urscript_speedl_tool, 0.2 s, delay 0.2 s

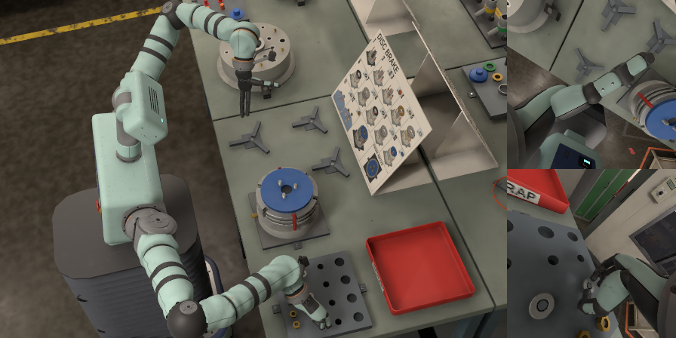R 48 1639 703, 0 100 0, 72 0 -69, 10, tips 15 23 90, 15 54 91, 5 36 62. L -121 1433 1276, 0 42 -91, 19 -89 -41, 71, tips 101 -4 42, 19 -89 104, 4 -85 108. Base. Camera 2545, -6 80 59, 100 7 0

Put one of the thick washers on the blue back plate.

speedl(in_tool([-0.001, 0.000, 0.003, 0.00, 0.00, -0.12]), a=5) # right
rq_move(255) # right
set_thumb([0.000, 0.000, 0.000]) # right
set_index([-0.002, -0.007, -0.002]) # right
set_middle([0.000, 0.000, -0.009]) # right
speedl(in_tool([0.000, 0.000, 0.000, 0.00, 0.00, 0.00]), a=5) # left
rq_move(29) # left
set_thumb([0.000, 0.000, 0.000]) # left
set_index([0.000, 0.000, 0.000]) # left
set_middle([0.000, 0.000, 0.000]) # left
set_base([0.000, 0.000, 0.00])
